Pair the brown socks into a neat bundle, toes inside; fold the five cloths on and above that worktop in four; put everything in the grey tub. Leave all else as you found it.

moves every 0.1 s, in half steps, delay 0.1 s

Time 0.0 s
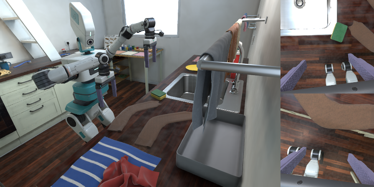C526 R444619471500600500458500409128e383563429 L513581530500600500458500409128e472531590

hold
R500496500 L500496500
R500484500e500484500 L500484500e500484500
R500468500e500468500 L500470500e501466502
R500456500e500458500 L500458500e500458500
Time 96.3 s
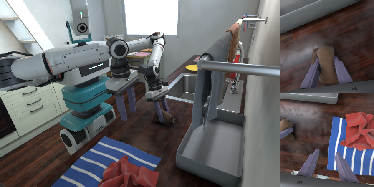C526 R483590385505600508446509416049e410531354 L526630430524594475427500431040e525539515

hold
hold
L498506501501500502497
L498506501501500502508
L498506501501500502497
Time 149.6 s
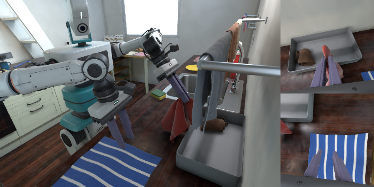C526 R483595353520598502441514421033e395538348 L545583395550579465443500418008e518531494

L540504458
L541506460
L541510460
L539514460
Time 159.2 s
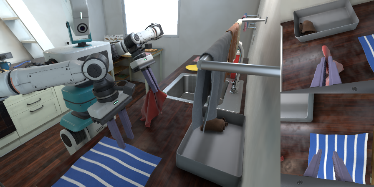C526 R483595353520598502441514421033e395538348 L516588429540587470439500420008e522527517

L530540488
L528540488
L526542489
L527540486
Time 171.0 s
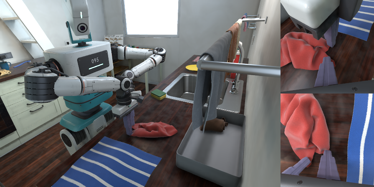C526 R478632408504600498442500419000e425544359 L482631423507578438401500488000e527564519

L504506505504500501500
L507506511506500500500
L514506519509502502500e501478510
L520506526511502501500
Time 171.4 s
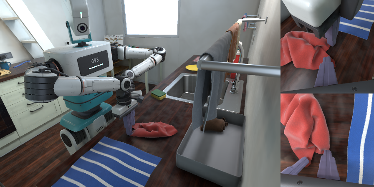C526 R478632408504600498442500419000e425544359 L482631424507579439401500489000e527563519

L523506531515502500500
L525506537517504502500
L527506538517504502500
L527506538519504501500
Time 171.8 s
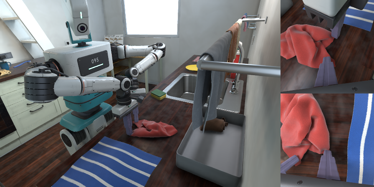C526 R478632408504600498442500419000e425544359 L487631431505585448400501492000e527557524

L527506538519504501500
L527506538517502502500
L525506539517502502500
L525508539519504501500
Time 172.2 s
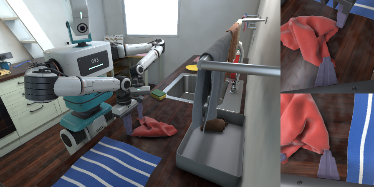C526 R478632408504600498442500419000e425544359 L493631439503591458400500494000e527552530

L527508538519504501500
L528506540517502502500
L525506537517502502500
L521506532515504500500
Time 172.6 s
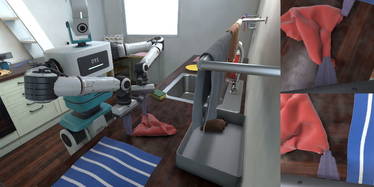C526 R478632408504600498442500419000e425544359 L498632447501595468400500497000e526548534

L517506524512502499500
L512506520508502500500
hold
hold
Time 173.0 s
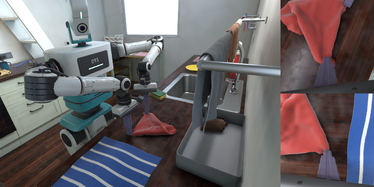C526 R478632408504600498442500419000e425544359 L501632451501597475400500499000e526547536

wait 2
R500494500 L501496504
R500484500501500502510 L501486504502498501510e498484499
R504474501501500502506 L502474499504496501506
R507470502500500500510 L500470500506492500510
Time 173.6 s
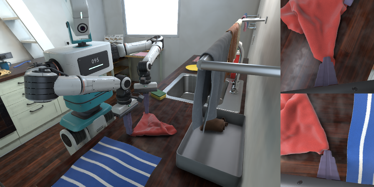C526 R479631408503600498442500419000e425543359 L501631452500597476400500499000e526546536

R507472504500500500500 L501474502509486502500
R507476504501500502516 L501480504511480503514
R507482504 L499482502513478503500
R507484504502500501521 L498484501513480503521
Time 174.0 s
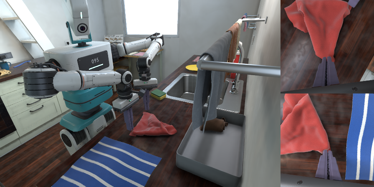C526 R480625409503600498442500419002e425540360 L502625452501598482401499488002e526542533

R509486504 L498486501513480503500
R509488504501500502506 L498490501513478503506
R509490504501500502500 L498492501513478503500
R509492504501500502503 L500494500511480503503
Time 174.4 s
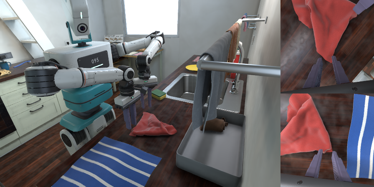C526 R482622410501600499442500419029e426539361 L501622452501600492404499472029e525539526

R507496504 L499496498509484502500
L498500501506490500500
L500500500
L500500500502498499500
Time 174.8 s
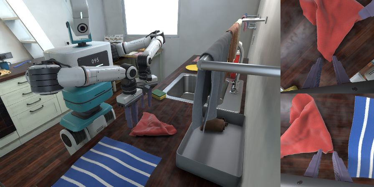C526 R483620410500600499442500419032e428539362 L501621452500600499408500460032e525537522

hold
hold
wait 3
L501502502
hold
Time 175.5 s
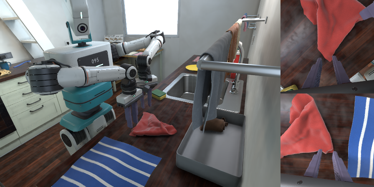C526 R483621410500600499442500419032e428539362 L501621452501600500409501460032e525537521

hold
hold
R500502500502500499468 L499502498500494500500
R498504499 L498504499500488500500
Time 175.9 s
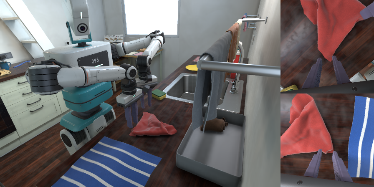C526 R483621410501600500442500419032e428539362 L501621452501600500409501459032e525537521

R495508497502500499500 L497508497500480500500
R493510496502500499500 L499510496500472500500e498494494
R493512496503500497500 L499510496500468500500
R491512496 L498510494498470501500
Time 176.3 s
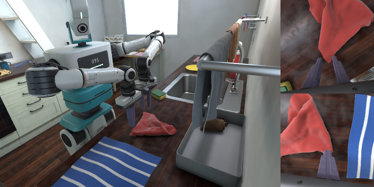C526 R482622410501600501442502419000e426540360 L501623452500600500417501444032e525537520

R491510496502500499500 L496510495498470501500
R493510496502500499500 L499510496500470500500
R493512496503500497500 L499510496500470500500
R493512496 L496512495500470500500
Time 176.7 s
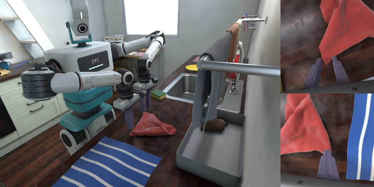C526 R480625409503600503442504419000e424542358 L500625451500600500433500426032e525538519

R491510496502500499500 L496512495500470500500
R493508498502500499500 L499510496500470500500
R495508497501500498500 L499506496500476500500
R495508497501500498500 L498506499500484500500
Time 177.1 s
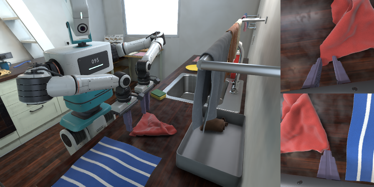C526 R479627408504600505442506419000e421543357 L500627450500600500451500413032e525539517

R498514499e498500499 L498514499
R500522500 L500522500
R500522500 L502522499
R500518500 L500518500
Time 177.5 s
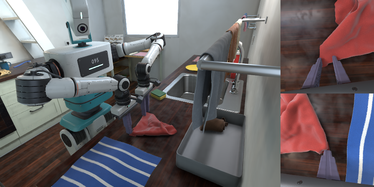C526 R478631408505600505442507419000e421544356 L500631449500600500456500410032e525540516

R500512500 L500512500
R500506500 L500508500
R500504500
L501508502
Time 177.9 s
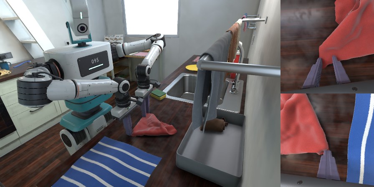C526 R478632408505600505442507419000e421545356 L499632449500600500455500411032e526541515

L501508502500500500495
hold
hold
R500504500501500502500
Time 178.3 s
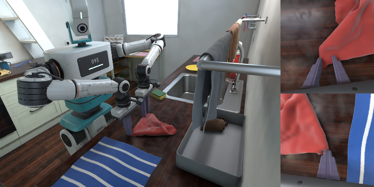C526 R478632408505600505442507419000e421546356 L499632449500600499455499411030e526541516

hold
hold
L501508502502500501496
hold
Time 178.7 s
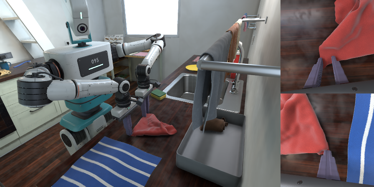C526 R478632408505600505442507419000e421546356 L499632449500600499455499411023e526541516

L501508502502500499495
hold
L501508504502500499495
hold
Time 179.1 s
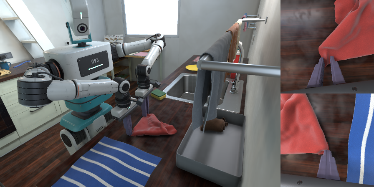C526 R478632408505600505442507419000e421546356 L499632449500600499455499410014e526542516

L501508504502500499493
L501508504502500499493
hold
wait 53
L499500504501500502500
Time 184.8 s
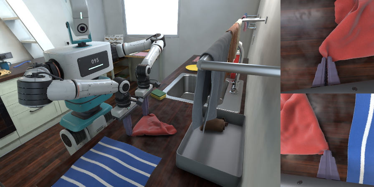C526 R478632408505600505442507419000e421546356 L499632449501600499455499410005e526541516

L499492504e500490506
L499478504499502502495e499486513
L499466504495504504500e498482523
L497462505495504504500e497482528
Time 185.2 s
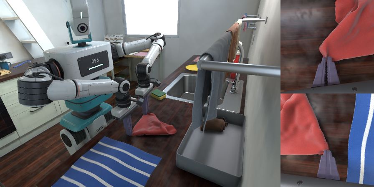C526 R478632408505600505442507419000e421545356 L499630450499600499455498411004e526540517

L497462505495504504500
L499462504495504504500
L499462504494504502500
L498462507497504503500
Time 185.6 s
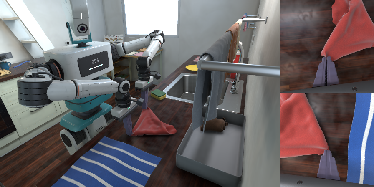C526 R479632408505600505442507419000e421546356 L499621451497600494452493412002e525537524

L498462507497504503500
L499462504495504504500
L500464506495504504500
L499472504
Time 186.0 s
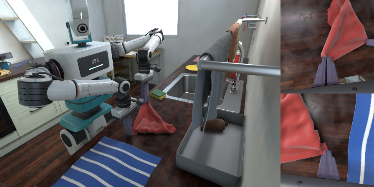C526 R479633408505600506442507419000e421546356 L498614452495599491450489414002e524535530

L499480502498502501500
hold
hold
hold
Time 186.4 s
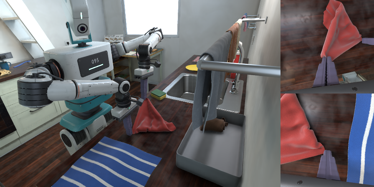C526 R478633408505600506442507419000e421546356 L498608452493599488448486415002e524534532

L500500500
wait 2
L501508504
L504518505
L506530507
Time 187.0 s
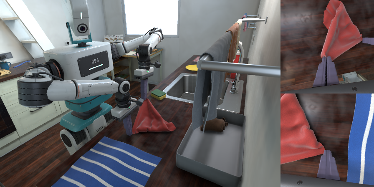C526 R478633408505600506442507419000e421546356 L498610453493599488448486415002e524534532

L508538506e503512503
L507542504
L505544503
L505544503
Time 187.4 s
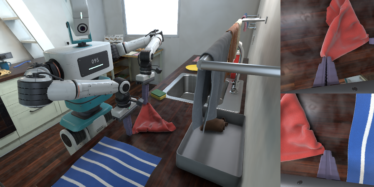C526 R478633408504600505442507419000e421546356 L499618454493599488448486415002e525537533

L504542501
L504532499
L502522499
L502512499
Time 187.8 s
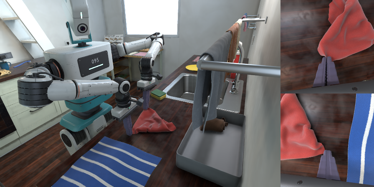C526 R478633408504600505442507419000e421546356 L500626454493599488448486415002e526541532

hold
hold
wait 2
R500494500
R500486500500500500520
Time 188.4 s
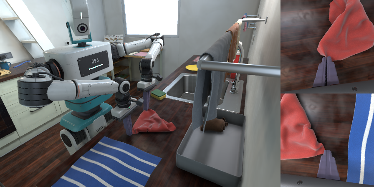C526 R478633408504600505442507419000e421546356 L500627454493599488449486415002e526542532

R505482505
R513484509500500500532
R517490510
R517498508
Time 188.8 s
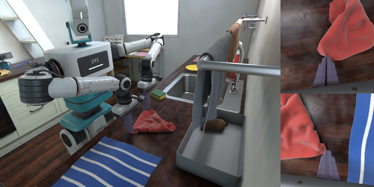C526 R480629409504600505442507419008e422544357 L500627454493599488449486415002e526542532

R510500506
hold
hold
hold
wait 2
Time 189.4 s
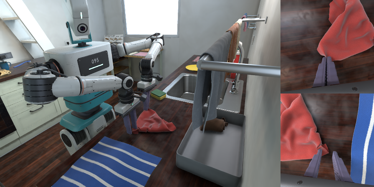C526 R482629410504600505442507419032e424544358 L500627454493599488448486415002e526542532

R503496503498490501500
R508490508498480501500
R512492513498476501500
R514496513496476501500
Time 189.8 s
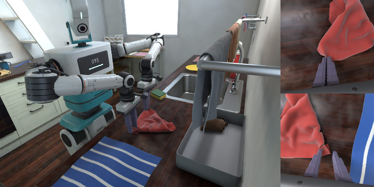C526 R483628411504600505448506415032e425544359 L500627454493599488449486415002e526542532

R514502515497476503500
R515508519499476502500
R510514512
R503516503500496500500
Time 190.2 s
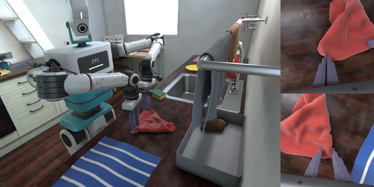C526 R486629415501600503466504406032e431545363 L500627454493599488449486415002e526542532

R498516501
R500512500
R500510500
R500508500
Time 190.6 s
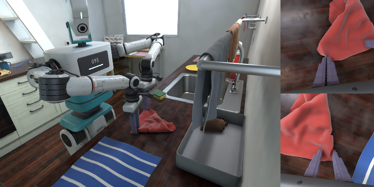C526 R486632415501600503467504406032e432546363 L500627454493599488448486415002e526542532

hold
R500504500500500500495
hold
hold
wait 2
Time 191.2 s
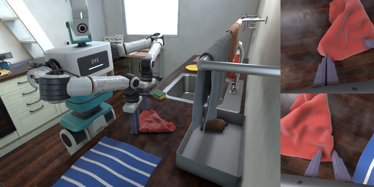C526 R486632415501600503467503406032e432547363 L500627454493599488448486415002e526542532

hold
R500504500500500500496
hold
hold
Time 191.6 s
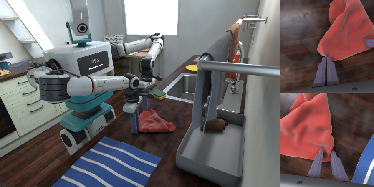C526 R486632415501600503467503406023e432547363 L500627454493599488448486415002e526542532

R500504500500500500495
hold
hold
R500504500502500499495
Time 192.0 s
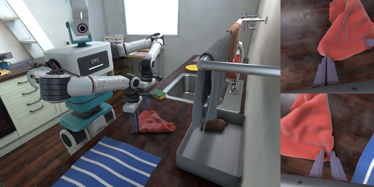C526 R486632415501600503467503406018e432547363 L500627454493599488448486415002e526542532

hold
hold
R498504501500500500493
R498504501500500500493
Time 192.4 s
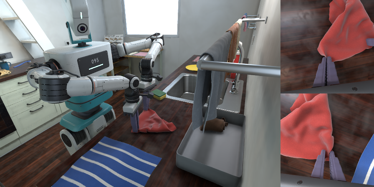C526 R486632415502600503467503406014e432547363 L500627454493599488448486415002e526542532

hold
hold
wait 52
R499496498500504500500 L502494499
R499486496502506499500 L502488499
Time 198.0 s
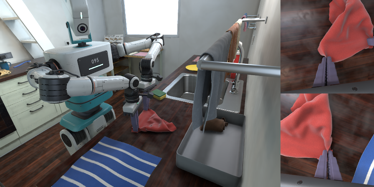C526 R486632415502600503467504406004e432547363 L500627454493599488448486415002e526542532

R499474496502510499495 L503482497
R498464499504512499500e488476495 L503476497
R499460498504514499500 L505474496
R499460496504514499500 L505474496
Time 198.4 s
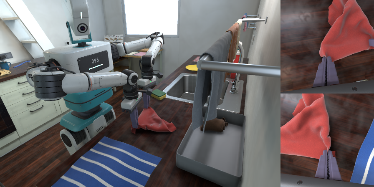C526 R486626415503600506459507409002e430544362 L501623454493599488448486415002e525541532

R499462496504514499500 L505474496
R499462496504514499500 L503476497
R499470496504510499500 L503480497
R499480498502506499500 L504486499
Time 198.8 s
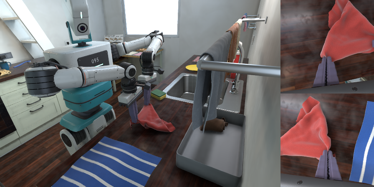C526 R486617414505600508450510414002e426540360 L502617453493599488448486415002e525538533

R499490498500504500500 L502494499
hold
hold
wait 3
R500500500
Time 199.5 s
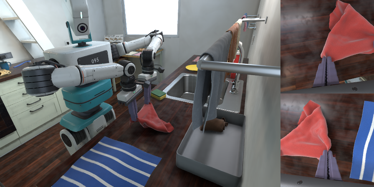C526 R486616414506599509448511415002e425539360 L502616452493599488448486415002e525538533

hold
hold
hold
R490504503 L497502503
R481508507 L493506504
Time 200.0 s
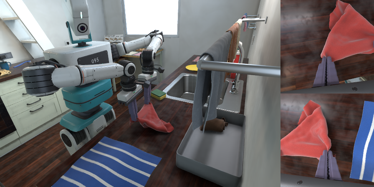C526 R486616414506599509448511415002e425539360 L502616452493599488448486415002e525538533

R474514511 L491510507e498496501
R474516511 L491512507
R478520510 L489514507
R481522507 L491516507
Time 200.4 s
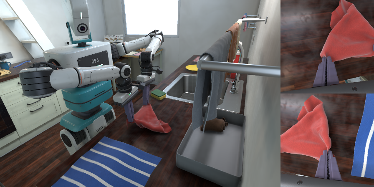C526 R481619416506599509448511415002e424540359 L500618454493599488448486416002e525538533

R490524503 L497516505
R499524498 L499516504
R512526492 L501518504
R522526490 L504518501
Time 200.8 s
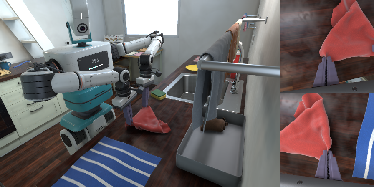C526 R480624417506599509448511415002e424542358 L499622454493599488448486416002e525539533

R524524489 L504516501
R523522487 L504514501
R523520487e510504506 L504512501
R522518488 L504512499
